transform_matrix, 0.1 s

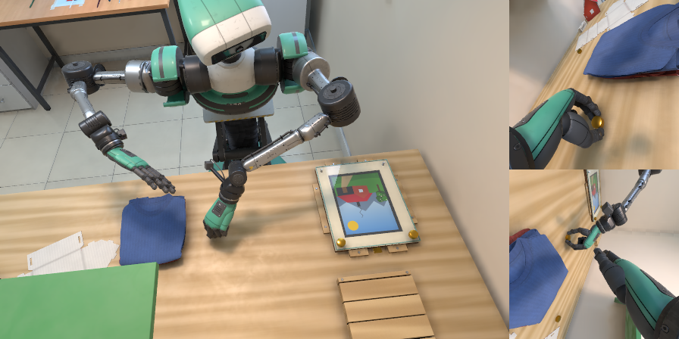R 497 -293 190, 76 -12 -64, 17 99 1, 30, tips 55 104 74, 27 144 97, 5 153 102, -18 145 97, -40 123 85. L 540 -92 18, 1 1 -100, -71 71 0, 21, tips 15 -26 125, 24 -62 126, 6 -62 126, -10 -40 66, -21 -39 59. Base. Camera 959 39 922, -57 0 -82, 9 99 -6
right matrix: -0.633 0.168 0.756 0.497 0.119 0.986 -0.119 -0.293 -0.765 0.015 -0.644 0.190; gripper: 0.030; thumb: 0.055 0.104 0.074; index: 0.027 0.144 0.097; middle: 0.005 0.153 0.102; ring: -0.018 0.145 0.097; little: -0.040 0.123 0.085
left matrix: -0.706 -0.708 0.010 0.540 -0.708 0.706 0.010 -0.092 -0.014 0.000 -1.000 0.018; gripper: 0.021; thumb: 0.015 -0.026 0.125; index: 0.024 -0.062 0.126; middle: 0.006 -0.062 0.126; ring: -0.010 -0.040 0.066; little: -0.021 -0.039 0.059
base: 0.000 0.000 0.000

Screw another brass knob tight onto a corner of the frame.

right ring: -0.017 0.144 0.098
left matrix: -0.707 -0.707 0.011 0.539 -0.707 0.707 0.009 -0.092 -0.014 -0.001 -1.000 0.033; gripper: 0.003; thumb: 0.017 -0.044 0.120; index: 0.023 -0.057 0.124; middle: 0.006 -0.054 0.123; ring: -0.010 -0.040 0.063; little: -0.021 -0.039 0.057
